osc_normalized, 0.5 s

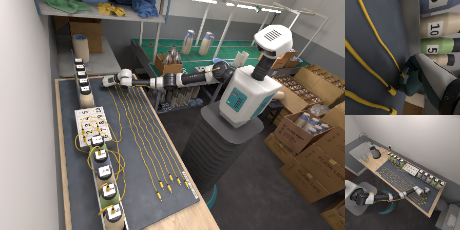R 462 -770 16, -8 -63 -77, 99 -12 0, 10, tips 18 29 106, 18 65 107, 7 43 74, -10 40 66, -21 39 60. Base. Camera 844 302 870, -54 -49 -68, -79 57 21

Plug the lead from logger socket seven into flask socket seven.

[-0.017, 0.017, -0.078, 0.000, 0.000, 0.000, 0.97, 0.004, 0.046, -0.017, 0.010, -0.046, -0.017, 0.000, -0.001, -0.015, 0.000, 0.000, -0.016, -0.004, -0.002, -0.008, 0.000, 0.000, 0.000]
